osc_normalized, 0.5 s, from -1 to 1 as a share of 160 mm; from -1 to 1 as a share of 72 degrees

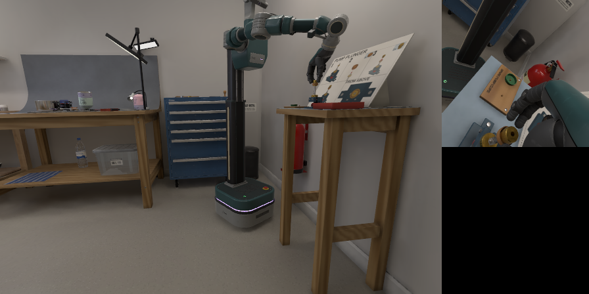R 591 -101 989, 1 1 -100, -89 46 0, 28, tips 15 25 124, 24 69 125, 7 67 126, -10 41 63, -22 39 56. Base. Camera 1120 -1040 884, -79 58 -20, 59 80 -2

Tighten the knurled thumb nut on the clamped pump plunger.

[0.008, 0.008, 0.001, -0.005, -0.005, 0.808, 0.47, 0.000, 0.000, 0.000, 0.000, 0.000, 0.000, 0.000, 0.000, 0.000, 0.001, -0.005, 0.014, -0.001, 0.000, 0.013, 0.000, 0.000, 0.000]
